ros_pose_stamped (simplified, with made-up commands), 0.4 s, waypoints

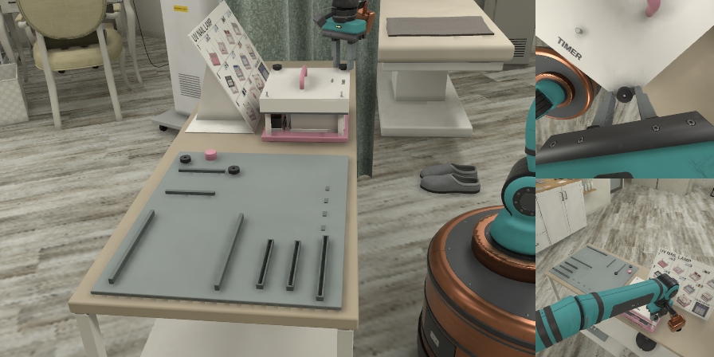R 594 2 137, 0 0 -100, 99 -17 0, 35. Camera -35 1363 610, 48 -73 -48, -85 -53 -5
pose: {position: {x: 0.5940, y: 0.0023, z: 0.1366}, orientation: {x: -0.764, y: -0.645, z: 0.001, w: 0.001}}
gripper: {position: 0.0350}

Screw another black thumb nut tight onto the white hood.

pose: {position: {x: 0.5935, y: 0.0027, z: 0.1365}, orientation: {x: -0.400, y: -0.917, z: -0.001, w: 0.001}}
